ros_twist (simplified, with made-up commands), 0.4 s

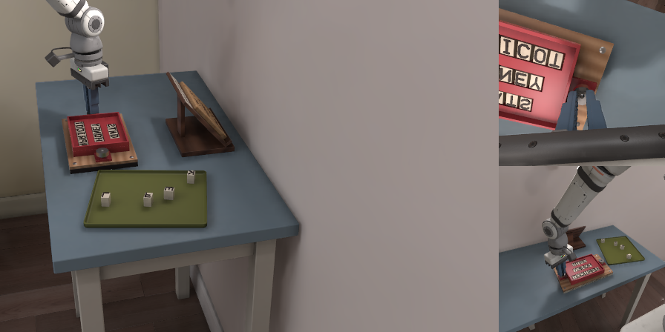R 462 280 911, 0 0 -100, -37 93 0, 11. Base. Camera 368 -1226 1596, 28 82 -49, 95 -30 5

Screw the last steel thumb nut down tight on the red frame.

twist: {linear: {x: 0.000, y: 0.001, z: -0.009}, angular: {x: 0.00, y: 0.00, z: -0.28}}
gripper: {position: 0.011}
cmd_vel: {linear: {x: 0.000, y: 0.000}, angular: {z: 0.000}}
